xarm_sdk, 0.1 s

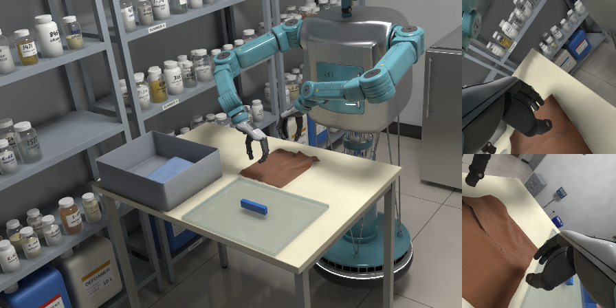R 532 -115 81, 13 0 -99, 1 100 0, 32, tips 15 23 124, 21 70 126, 4 70 125. L 327 -107 78, 14 0 -99, 1 100 0, 32, tips 15 -23 124, 21 -70 125, 4 -70 126. Base. Camera 1858 994 953, -66 -61 -44, -63 76 -12
right.set_servo_cartesian([532.4, -115.4, 80.8, 179.9, 7.6, 179.4])
right.set_gripper_position(281)
right.move_thumb(14.9, 23.5, 124.3)
right.move_index(20.7, 70.4, 125.6)
right.move_middle(3.9, 70.1, 125.1)
left.set_servo_cartesian([327.3, -106.8, 78.0, -179.8, 8.1, 179.6])
left.set_gripper_position(285)
left.move_thumb(15.1, -23.3, 124.1)
left.move_index(21.4, -70.4, 125.3)
left.move_middle(3.8, -70.4, 125.6)
base.move(0.0, 0.0, 0.0)

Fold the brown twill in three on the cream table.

right.set_servo_cartesian([532.2, -102.3, 80.3, 180.1, 6.6, 179.5])
right.set_gripper_position(283)
right.move_thumb(15.2, 23.9, 124.3)
right.move_index(20.7, 70.0, 125.6)
right.move_middle(3.9, 70.6, 125.1)
left.set_servo_cartesian([329.3, -94.2, 78.0, -179.5, 6.9, 179.6])
left.set_gripper_position(286)
left.move_thumb(15.2, -23.4, 124.1)
left.move_index(21.3, -70.2, 125.2)
left.move_middle(3.8, -70.1, 125.6)
base.move(0.0, 0.2, 0.0)
